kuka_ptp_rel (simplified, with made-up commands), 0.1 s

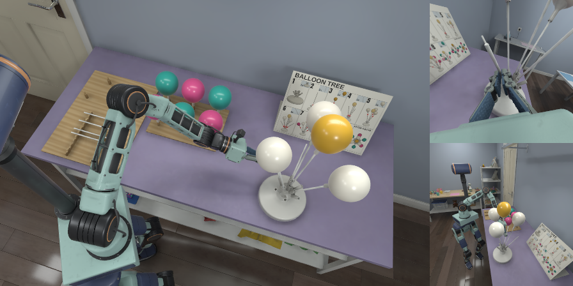R joints -60 57 -36 107 -94 43 132, 656 98 187, 82 -52 -24, -36 -79 49, 5. Torso joints 377. Base. Camera 244 -297 1225, 19 45 -87, 95 -31 5

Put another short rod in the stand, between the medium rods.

PTP_REL {A1 0.54, A2 0.78, A3 0.02, A4 -0.32, A5 -0.67, A6 -0.21, A7 0.92}
GRIP(0.0)
